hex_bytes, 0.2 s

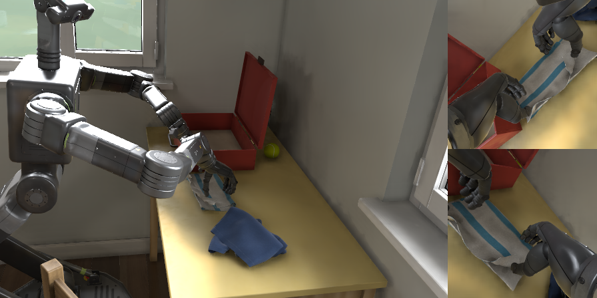R 36 774 1303, -1 100 0, 84 1 55, 59, tips 15 9 124, 21 83 125, 4 84 125, -13 84 122, -27 84 109. L -47 763 1439, -3 100 0, -100 -3 -9, 27, tips 15 -26 124, 21 -67 125, 4 -69 125, -13 -67 122, -27 -70 110. Base. Camera 818, 3 43 90, 100 -8 0

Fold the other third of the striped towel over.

7E682180D8078017747B48008287FF8007D58008007D68008007D58008007ED7FF7F97B681480C8077F4BD68027D97FD8007F180080080080080080E8007FE818800800800800
